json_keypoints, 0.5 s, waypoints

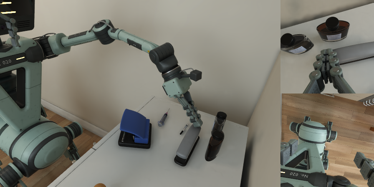R 315 -106 265, 0 0 -100, 0 -100 0, 116. L 875 169 77, 62 -3 -79, -6 -100 0, 0. Camera 951 -328 445, -44 74 -51, 85 53 4
{"right": {"points": [314.7, -106.5, 384.8, 315.0, -38.2, 264.9, 314.9, -174.2, 264.6]}, "left": {"points": [801.3, 172.6, 171.1, 874.9, 158.6, 76.9, 876.0, 178.5, 76.9]}}

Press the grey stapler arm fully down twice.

{"right": {"points": [315.6, -106.5, 384.0, 315.8, -38.3, 264.2, 315.7, -174.2, 263.8]}, "left": {"points": [801.9, 175.2, 119.6, 874.8, 161.3, 24.8, 875.9, 181.3, 24.8]}}
